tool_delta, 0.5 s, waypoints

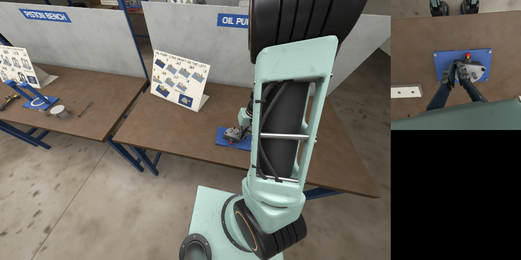R 246 588 378, 0 100 -1, -100 0 2, 8. Base. Camera 671, 0 82 58, 100 0 0

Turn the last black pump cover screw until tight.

R499499500500499635492 B500500500
